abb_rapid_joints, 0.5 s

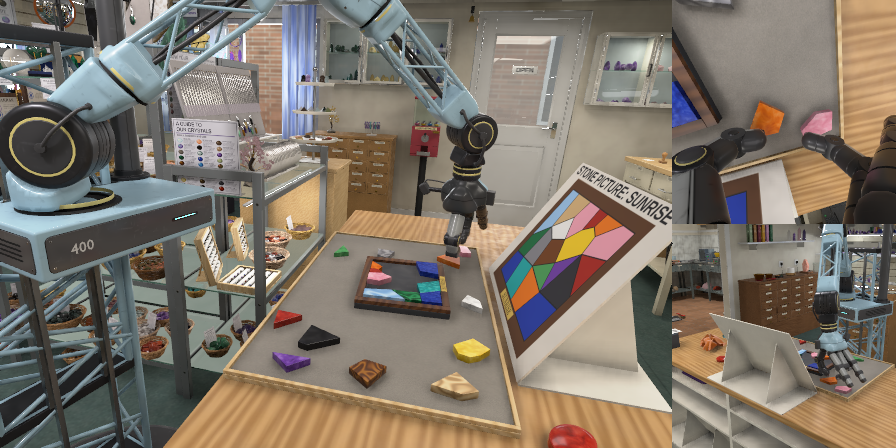R joints -39 47 5 85 4 43 -50, 631 554 44, 0 15 -99, 3 99 15, 42, tips 0 -34 158, 30 125 157, 0 32 160, -30 124 157. Torso joints 527. Camera 797 -408 383, -44 85 -30, 88 47 4
MoveAbsJ [-38.8,47.4,4.8,84.5,4.3,42.8,-49.7], vmax, fine, tool0;
g_MoveTo 42.4;
Set_thumb [0.0,-33.7,158.0];
Set_index [30.3,124.8,156.8];
Set_middle [0.0,32.1,160.5];
Set_ring [-30.3,124.5,157.1];
Set_torso [527.0];

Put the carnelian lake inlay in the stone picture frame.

MoveAbsJ [-45.7,47.8,-3.2,85.1,4.7,45.9,-30.9], vmax, fine, tool0;
g_MoveTo 42.8;
Set_thumb [0.0,-34.0,158.1];
Set_middle [0.0,32.2,160.4];
Set_ring [-30.3,124.7,157.5];
